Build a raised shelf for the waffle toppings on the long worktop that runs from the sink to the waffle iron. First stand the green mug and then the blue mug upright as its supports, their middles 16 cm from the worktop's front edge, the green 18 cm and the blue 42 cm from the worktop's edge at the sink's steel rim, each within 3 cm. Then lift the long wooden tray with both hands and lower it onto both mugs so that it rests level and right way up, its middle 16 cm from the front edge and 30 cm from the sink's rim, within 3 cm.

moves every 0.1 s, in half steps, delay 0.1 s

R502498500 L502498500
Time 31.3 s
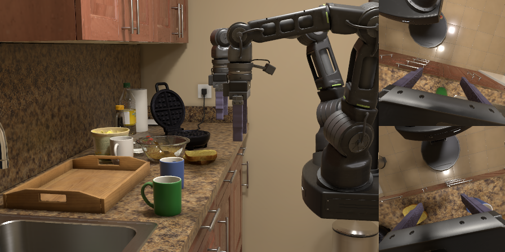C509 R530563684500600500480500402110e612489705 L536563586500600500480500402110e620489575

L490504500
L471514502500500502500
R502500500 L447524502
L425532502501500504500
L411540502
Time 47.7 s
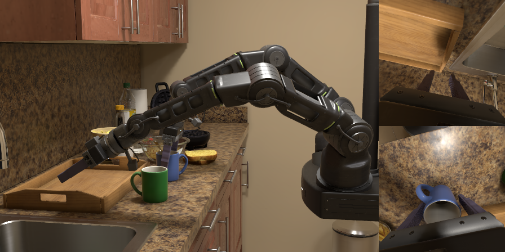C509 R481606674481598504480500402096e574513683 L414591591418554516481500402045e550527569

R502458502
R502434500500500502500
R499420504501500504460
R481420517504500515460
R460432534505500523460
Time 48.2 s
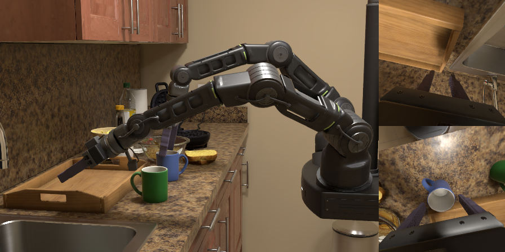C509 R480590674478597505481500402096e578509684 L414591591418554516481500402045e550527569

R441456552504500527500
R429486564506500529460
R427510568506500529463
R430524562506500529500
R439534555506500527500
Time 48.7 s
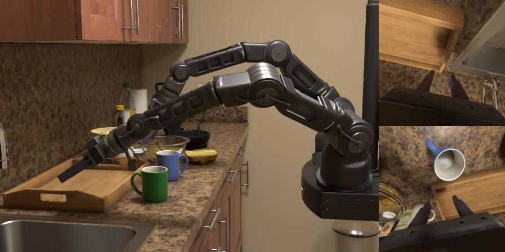C509 R462585689454588509480500402059e578509688 L414591591418554516481500402045e550527569

R450538545504500525500
R467530531503500519500
R480520521502500512500
R490508511
hold
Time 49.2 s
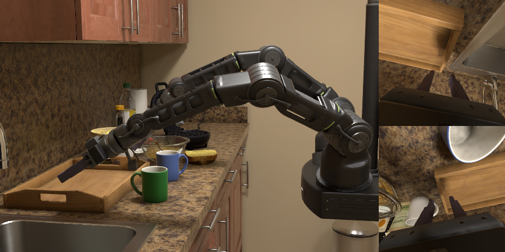C509 R451592699440579512480500402045e573513690 L414591591418554516481500402045e550527569

hold
R504500501
R502502500 L502500502
R490510502 L494512501
R477522505500500502500 L486526502500502498500
R467540507 L477542505
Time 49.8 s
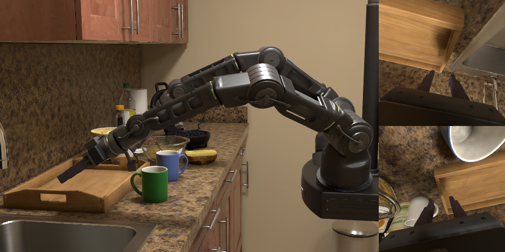C509 R450594699440579512481500402045e572515690 L413592591418554516481499402045e549528569

R463550506501500504500 L473550506500500498500
R468550509 L472546508
R476540508 L477536506
R483530505 L485528506
R487522504 L489520504
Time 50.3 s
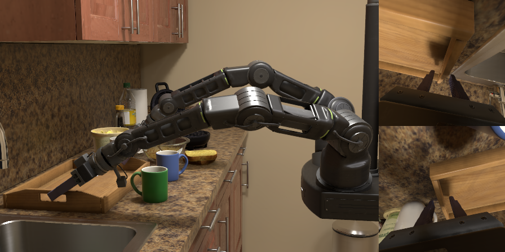C509 R440606700438578513480500402045e564527690 L405605593419556517480500402045e542543572

R494512501 L495508503
hold
L504496501
hold
R504498503500500500460 L502498500500500500460
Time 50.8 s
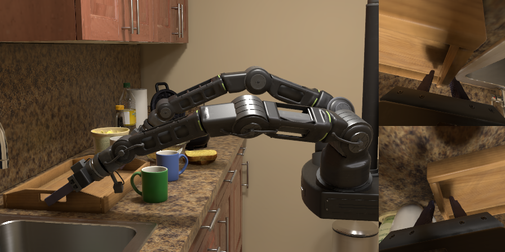C509 R438610701438578513480500402045e562531690 L403608593419556517480500402045e540547573

R504498503500500500460 L502498502500500500460
R504498501500500500460 L504496503500500500460
hold
R502498500500500500463 L504496501500500500462
hold
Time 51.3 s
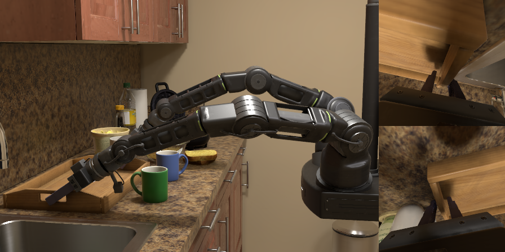C509 R438610701438578513480500402028e562531690 L403608593419556517480500402029e540547573

hold
R504498503
R504496503500500500500 L504494501
R504482503 L504482501
R504466503 L504466501
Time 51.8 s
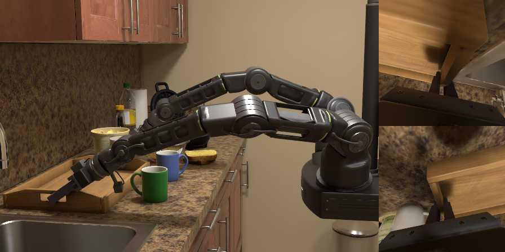C509 R438610700438578512480500402011e562531690 L403608593419556516480500402011e540547573

R502442502 L502440500
R503428505 L502426502
R501418504 L504416501e507478497
R502416502 L504414501e506478499
R502422502 L502420500e504484503
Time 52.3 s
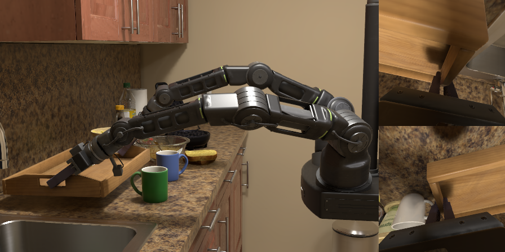C509 R438596701439578512480500402011e564527691 L403595593420557516480500402011e542541573

R502436502 L502432500
R502452502 L502450500
R504466503 L502464500
R504478503 L502478500
hold
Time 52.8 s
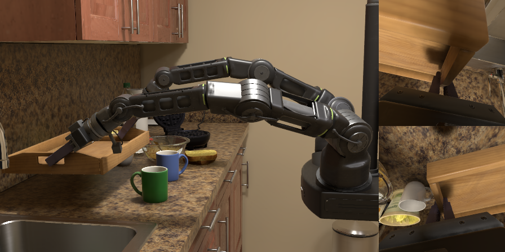C509 R438581700439578512480500402011e565525692 L403580593419557517480500402011e543537574

L504492501
hold
R506494503 L506492501
R520494501 L520492501500500502500
R540494500 L538492500
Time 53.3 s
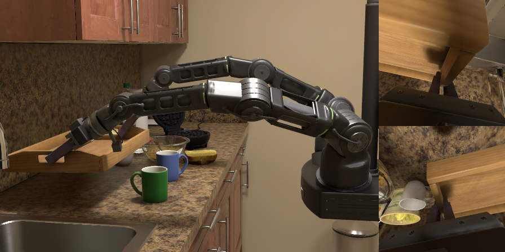C509 R439581700439578512480500402011e565524692 L404579593419557516480500402011e543536574

R563492500 L563492498
R579494498 L580494496500500502500
R591496498 L590494496
R596496497500500500500 L596496497
R598496497 L598496495
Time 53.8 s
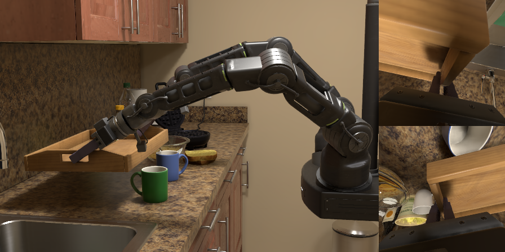C509 R458580700438577513480500402011e580506691 L423579592418555517480500402011e557518567

R596496497 L596498495
R596496497 L596496495
R596498497 L598494495
R595496499 L596494495500500502500
R593498498 L594498496
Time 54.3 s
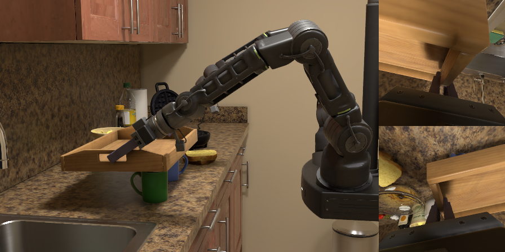C509 R484580698438577512480500402011e601492692 L449578591419556516480500402011e576500569

R581502498500500500500e561482499 L582502497
R563506500e545488497 L563506496
R538512500e523496497 L539514498
R520518503e503500494 L518518499
R508516503e493502491 L508518499
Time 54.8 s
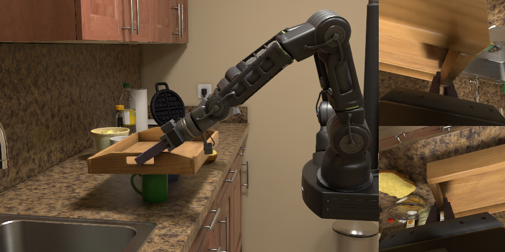C509 R501583697438577512480499402011e616487692 L466581590418556516480500402011e590493571

R504510503e491502491 L504512499
R504504503e495502495 L504504499
Re495502503
L504500501
hold
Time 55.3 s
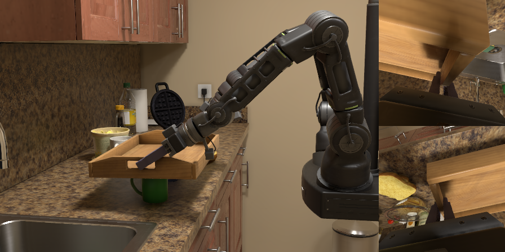C509 R501585697437577513480500402011e616487690 L466583590418554517480500402011e588494571

R502496500500500500500
hold
hold
hold
R502500500500500502533 L504502501498500498533
hold
